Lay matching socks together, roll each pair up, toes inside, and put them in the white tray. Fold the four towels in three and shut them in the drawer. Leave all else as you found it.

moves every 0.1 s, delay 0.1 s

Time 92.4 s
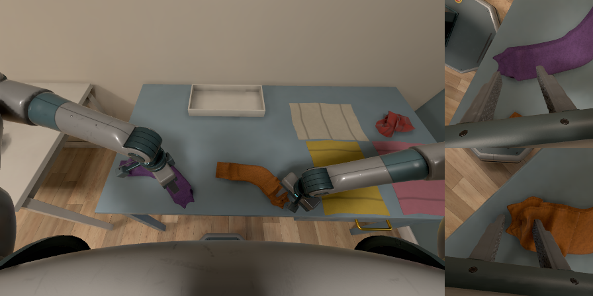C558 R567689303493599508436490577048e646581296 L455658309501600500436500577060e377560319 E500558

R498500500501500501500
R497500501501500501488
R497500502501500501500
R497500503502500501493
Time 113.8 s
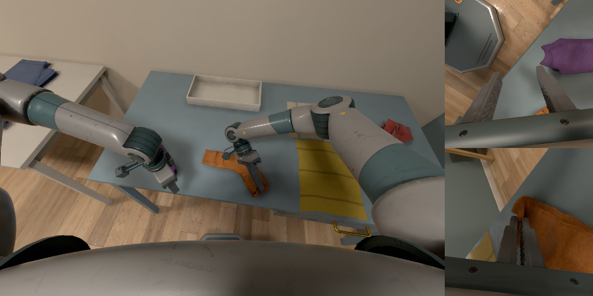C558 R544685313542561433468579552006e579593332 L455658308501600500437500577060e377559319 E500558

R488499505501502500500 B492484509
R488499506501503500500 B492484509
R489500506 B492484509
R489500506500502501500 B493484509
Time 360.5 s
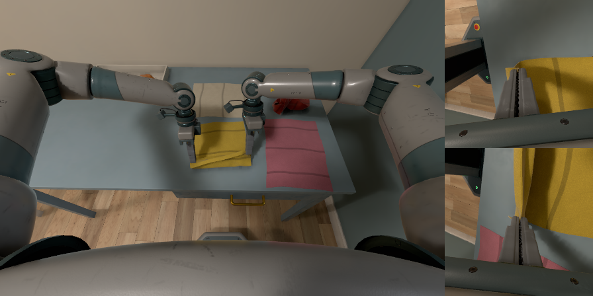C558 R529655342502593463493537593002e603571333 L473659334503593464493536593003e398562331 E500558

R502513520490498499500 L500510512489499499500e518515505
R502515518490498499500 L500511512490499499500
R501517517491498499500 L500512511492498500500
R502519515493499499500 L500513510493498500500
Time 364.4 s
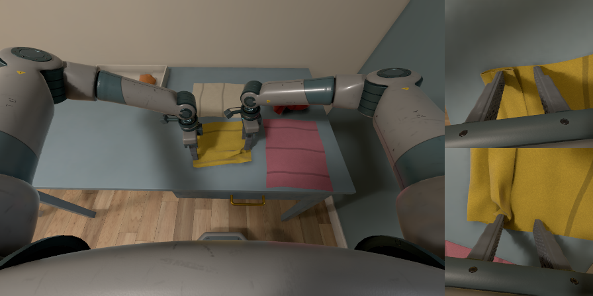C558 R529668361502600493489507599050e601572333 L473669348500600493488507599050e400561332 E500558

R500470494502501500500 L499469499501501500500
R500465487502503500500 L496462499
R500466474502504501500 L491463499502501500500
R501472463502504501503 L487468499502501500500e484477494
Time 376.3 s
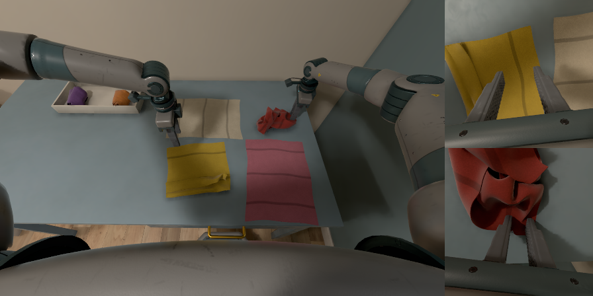C558 R591672404500600500518500598024e614572327 L459642348500600500491500600050e384543324 E500558

hold
hold
R500503498
R500503498500499500494
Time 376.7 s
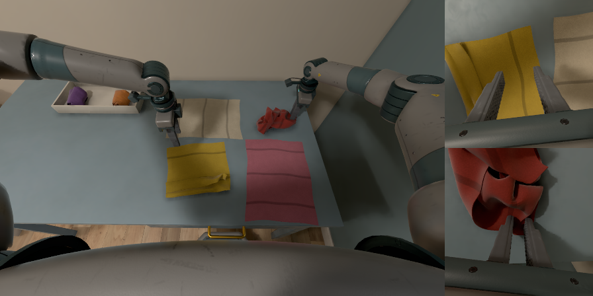C558 R591671404500600501518500598018e614572327 L459642348500600500491500600050e384543324 E500558

R500502498
hold
hold
R499503498500500500495
hold
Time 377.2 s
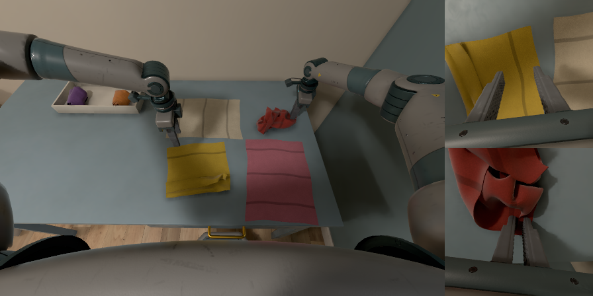C558 R591671404500600501518499598013e614572327 L459642348500600500491500600050e384543324 E500558

R499502497
hold
hold
hold
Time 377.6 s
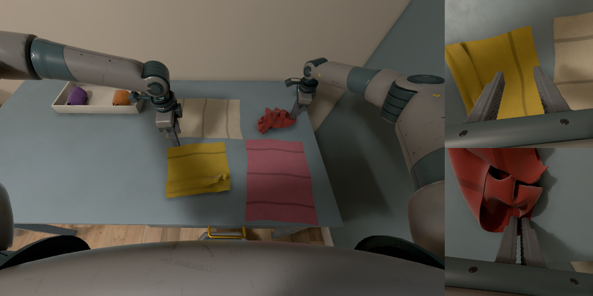C558 R591671404500600501518499598007e614572327 L459642348500600500491500600050e384543324 E500558

R500503497
hold
hold
R500502498
hold
hold
R499503497
hold
hold
R500502497
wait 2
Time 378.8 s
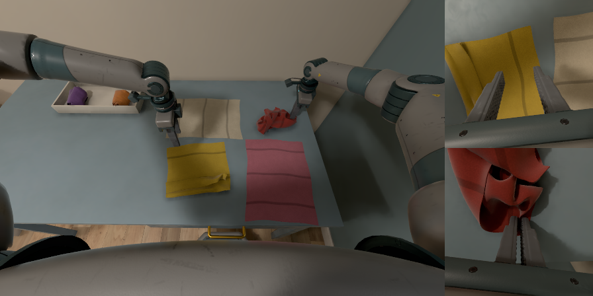C558 R591671404500600501518499598007e614572327 L459642348500600500491500600050e384543324 E500558

hold
hold
R500503498
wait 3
R500502497
hold
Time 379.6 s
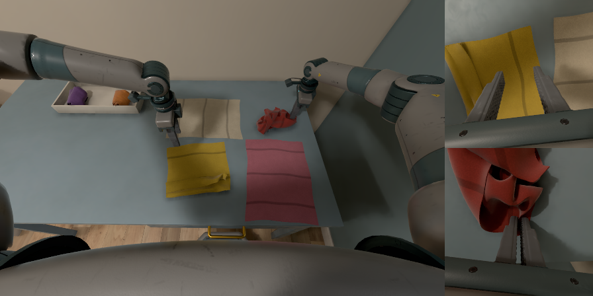C558 R591671404500600501518499598007e614572327 L459642348500600500491500600050e384543324 E500558

hold
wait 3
R500503498
hold
hold
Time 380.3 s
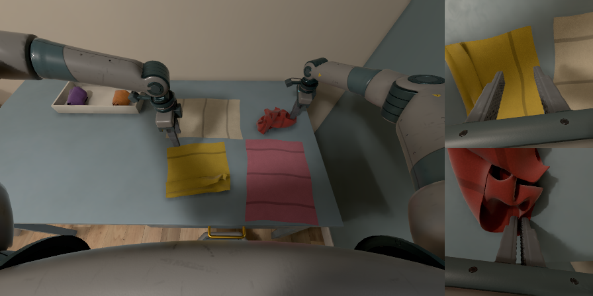C558 R591671404500600501518499598007e614572327 L459642348500600500491500600050e384543324 E500558

R500502497
hold
hold
hold
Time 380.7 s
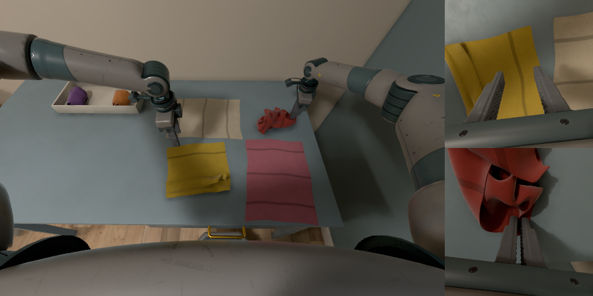C558 R591671404500600501518499598007e614572327 L459642348500600500491500600050e384543324 E500558

hold
hold
R500503498
hold
hold
R500502497
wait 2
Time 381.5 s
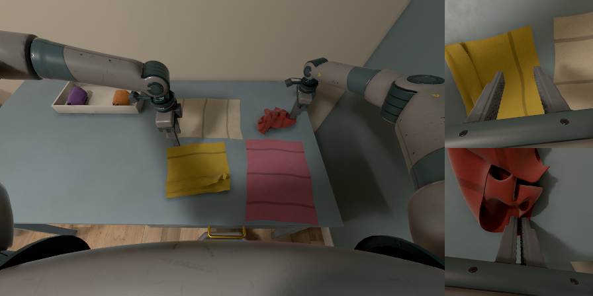C558 R591671404500600501518499598007e614572327 L459642348500600500491500600050e384543324 E500558

hold
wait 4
R500503498
hold
hold
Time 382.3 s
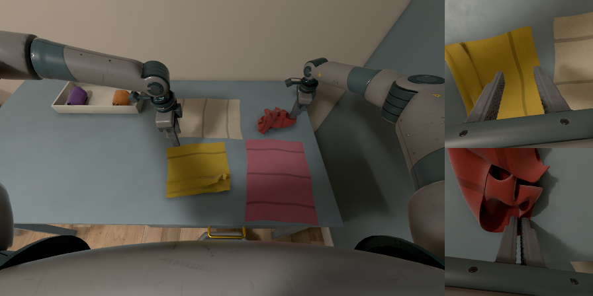C558 R591671404500600501518499598007e614572327 L459642348500600500491500600050e384543324 E500558

R500502497
hold
hold
hold
hold
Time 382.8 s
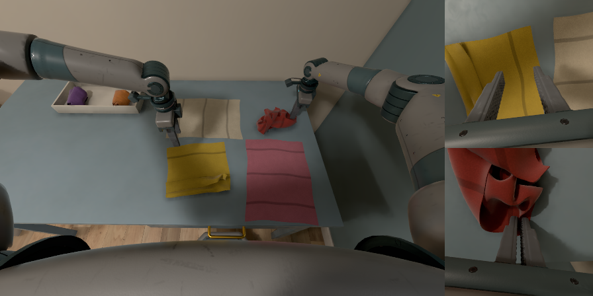C558 R591671404500600501518499598007e614572327 L459642348500600500491500600050e384543324 E500558

hold
hold
R500499498
hold
R500500498499500500495
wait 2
R499500498
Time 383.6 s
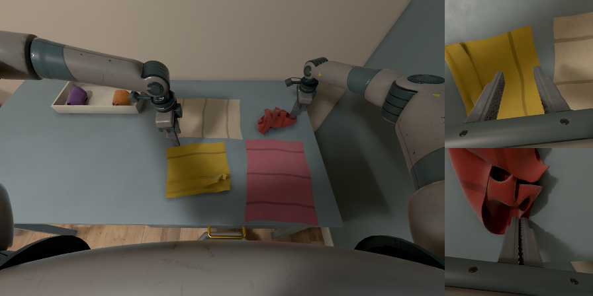C558 R591671404500600500518500598003e614572327 L459642348500600500491500600050e384543324 E500558

hold
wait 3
R497492497
R493482497
R489468497
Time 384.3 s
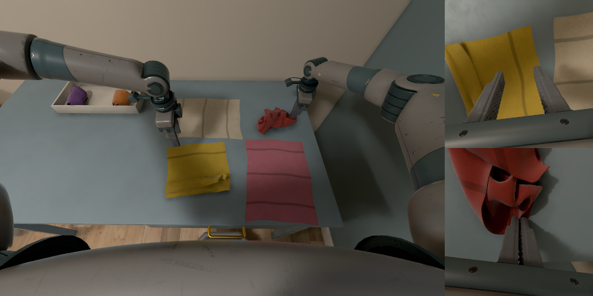C558 R591671404500600500518500598003e614572327 L459642348500600500491500600050e384543324 E500558

R486457496
R484450496
R484448495500500500500
R484448496
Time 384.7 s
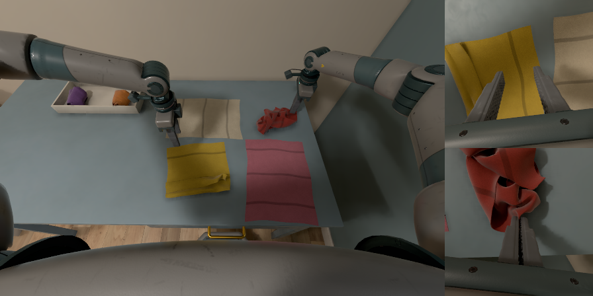C558 R586659403500600501518499598003e617565327 L459641348500600500491500600050e383543324 E500558

R484448496
R484448496500498500500
R484448494500497500500
R484447493499496500500
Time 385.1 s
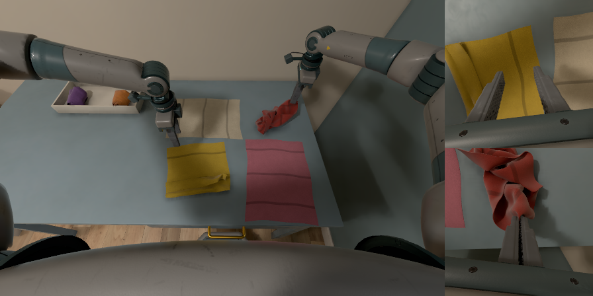C558 R581640402500600501517499599003e620554327 L459642348500600500491500600050e383543324 E500558

R484447493499497500500
R485447493499497500500
R485448493500497500500
R486448492500497500500e496472501
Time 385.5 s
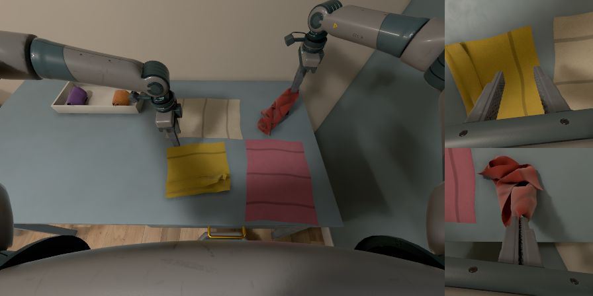C558 R576625400500600501514499599003e620547327 L459642348500600500491500600050e383543324 E500558

R486447492500497500500
R486447492499496500500
R487447492499496500500
R487447493499496500500
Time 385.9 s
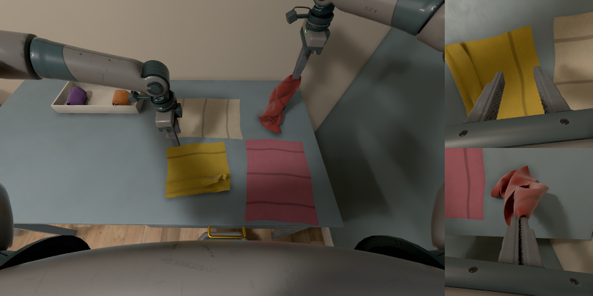C558 R571607398500600501510499600003e620537327 L459641348500600500491500600050e383542324 E500558

R488447493500497500500
R488447493500497500500
R488447493500497500500
R489447493500496500500
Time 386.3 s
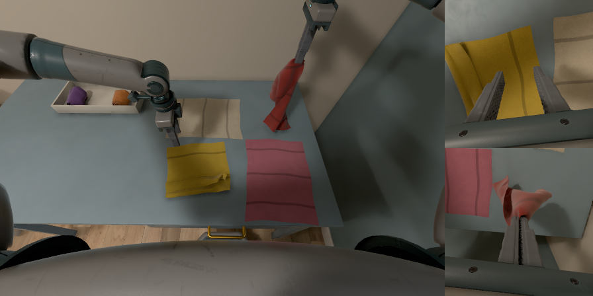C558 R567590396500600500506500600003e618529326 L459641348500600500491500600050e384542324 E500558

R489447494
R490447494500496500500
R490448494
R493455494500497499500
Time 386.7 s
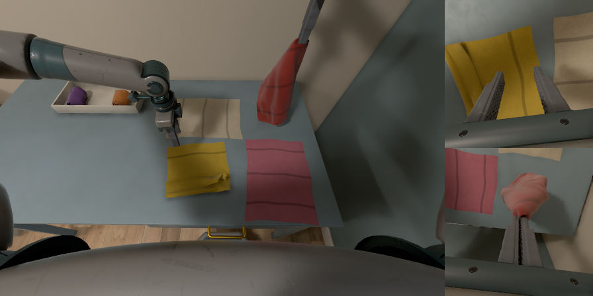C558 R564572394500600500502500600003e614520326 L459641348500600500491500600050e384542324 E500558

R494464495
R497478496500498500500
R499489498500499500500e494493501
hold
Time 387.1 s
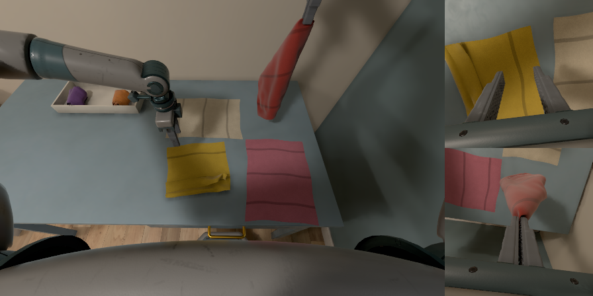C558 R562559393500600500499500600003e611514326 L459641348500600500491500600050e384542324 E500558

hold
hold
hold
hold
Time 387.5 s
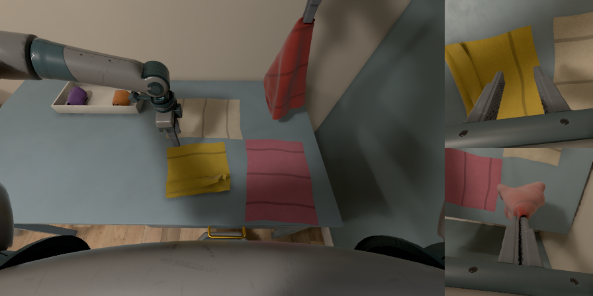C558 R562559393500600500499500600003e610513326 L459642348500600500491500600050e384543324 E500558

hold
hold
hold
hold
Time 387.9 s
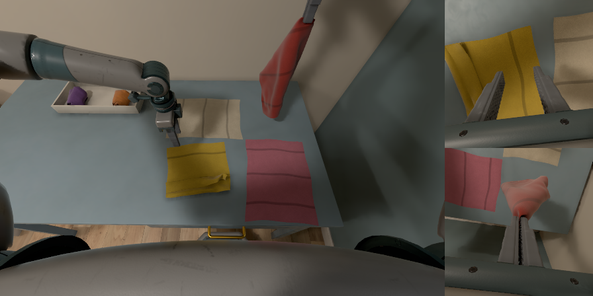C558 R562559393500600500499500600003e610513326 L459642348500600500491500600050e384543324 E500558

hold
hold
hold
hold
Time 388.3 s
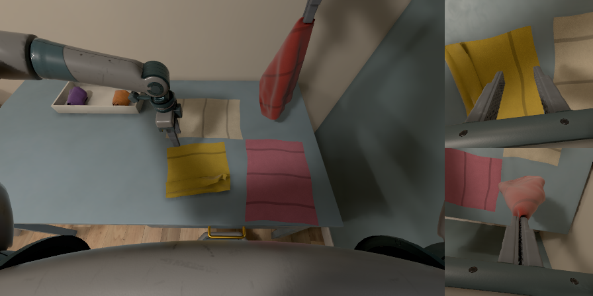C558 R562559393500600500499500600003e610513326 L459642348500600500491500600050e384543324 E500558

hold
hold
hold
hold
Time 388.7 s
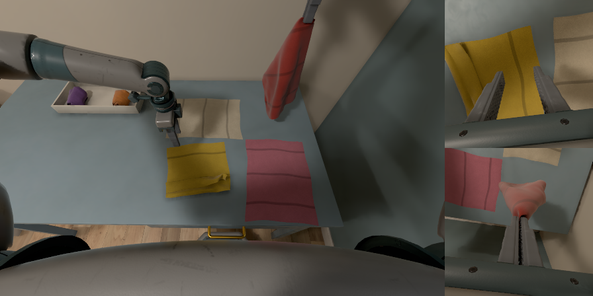C558 R562559393500600500499500600003e610513326 L459642348500600500491500600050e384543324 E500558

hold
hold
hold
hold
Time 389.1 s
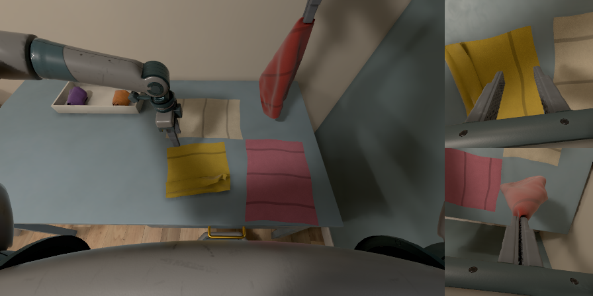C558 R562559393500600500499500600003e610513326 L459642348500600500491500600050e384543324 E500558

hold
hold
hold
hold
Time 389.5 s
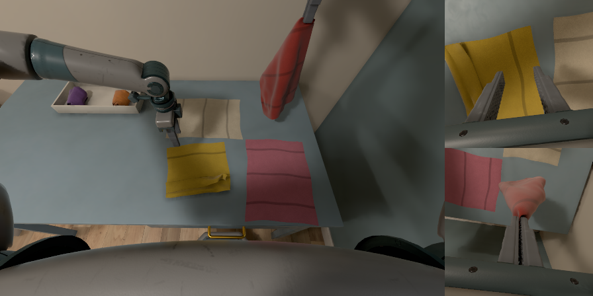C558 R562559393500600500499500600003e610513326 L459642348500600500491500600050e384543324 E500558

hold
hold
hold
hold
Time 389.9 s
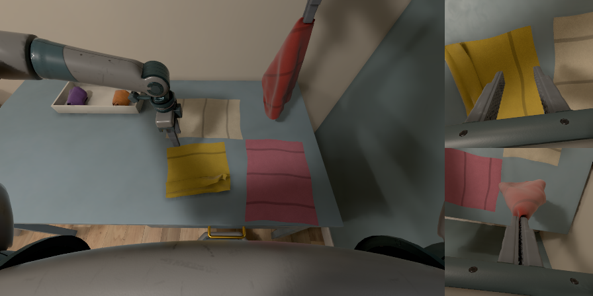C558 R562559393500600500499500600003e610513326 L459642348500600500491500600050e384543324 E500558

hold
hold
hold
hold
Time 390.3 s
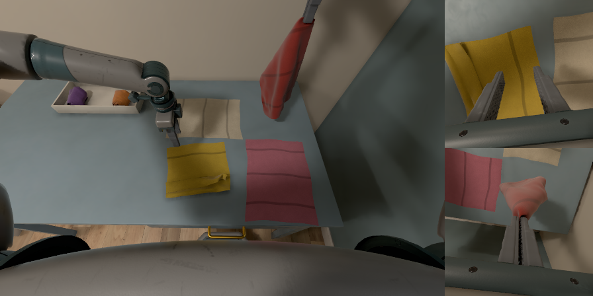C558 R562559393500600500499500600003e610513326 L459642348500600500491500600050e384543324 E500558

hold
hold
hold
hold
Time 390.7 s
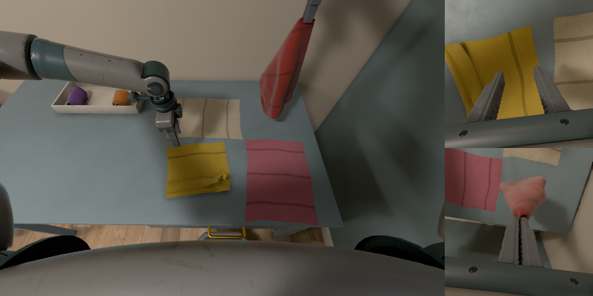C558 R562559393500600500499500600003e610513326 L459642348500600500491500600050e384543324 E500558

hold
hold
hold
hold
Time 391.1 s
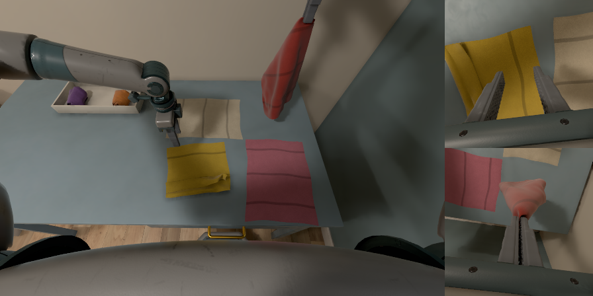C558 R562559393500600500499500600003e610513326 L459642348500600500491500600050e384543324 E500558

hold
hold
hold
hold
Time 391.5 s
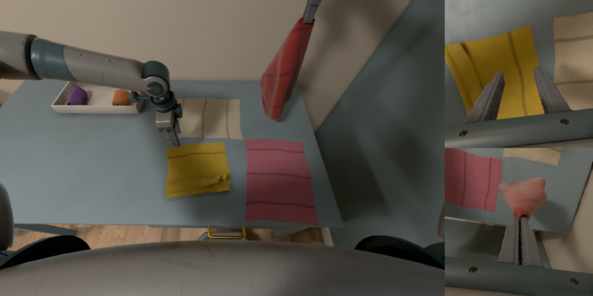C558 R562559393500600500499500600003e610513326 L459642348500600500491500600050e384543324 E500558

hold
B500501500
B500506500
R499499498 B499513500
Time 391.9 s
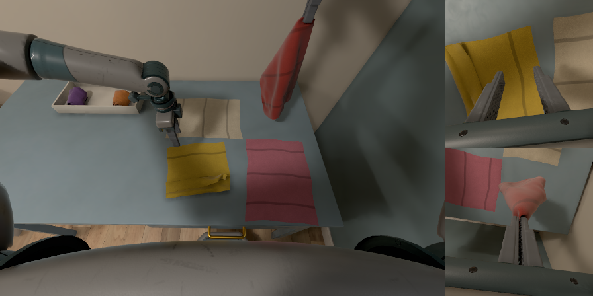C558 R562559393500600500499500600003e610513326 L459642348500600500491500600050e384543324 E500558

B498522500
B497530501
B497537501
B496544501
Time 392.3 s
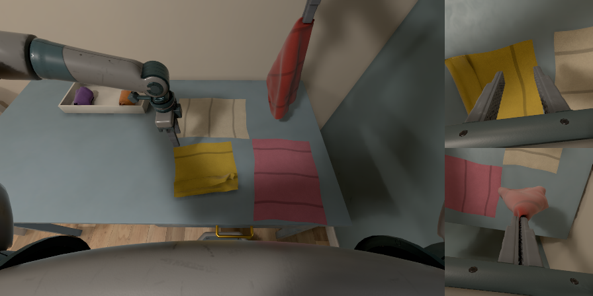C558 R561559393500600500499500600003e611513326 L458642348500600500491500600050e384543324 E500558

B495550500
B495556500
B495560501
B494565501
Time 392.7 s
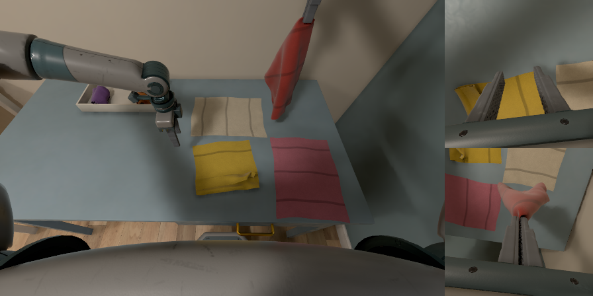C558 R561559393500600500499500600003e610513326 L459641348500600500491500600050e383543324 E500558

B494568501
B494571501
B494573501
B493573501
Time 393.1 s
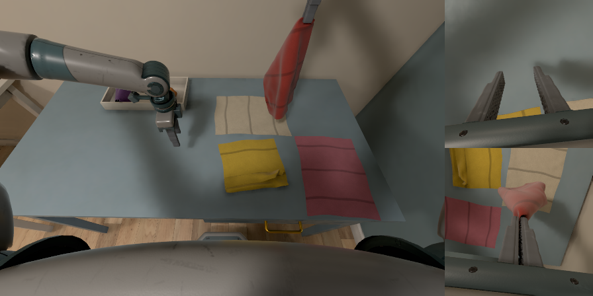C558 R562559393500600500499500600003e610513326 L459642348500600500491500600050e383543324 E500558

B494573501
B494571501
B494569501
B494566501
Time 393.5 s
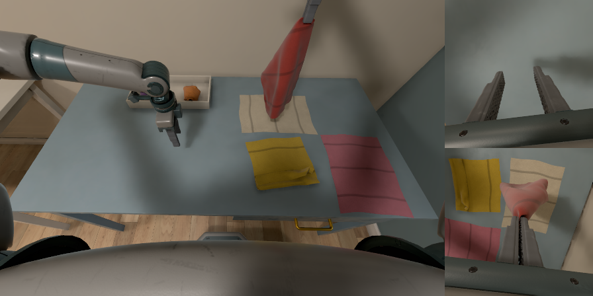C558 R562559393500600500499500600003e614513326 L459642348500600500491500600050e388543324 E500558

B495563501
B495558501
B495552501
B496546500
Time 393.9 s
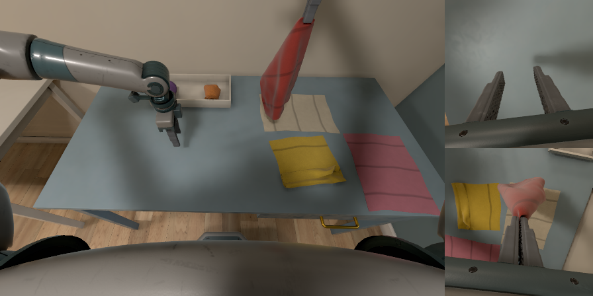C558 R562559393500600500499500600003e614513326 L459642348500600500491500600050e387543324 E500558

B497540500
B497532501
B497524501
B498517500
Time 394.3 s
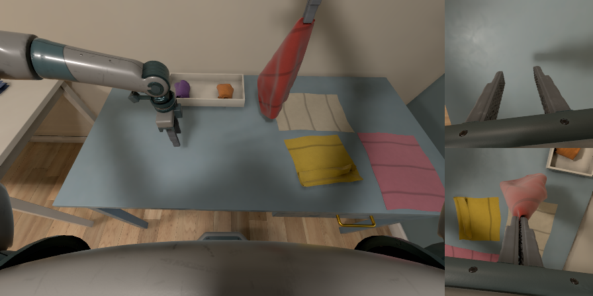C558 R562559393501600500499500600003e613513326 L459642348500600500491500600050e386543324 E500558

B499509500
hold
hold
hold
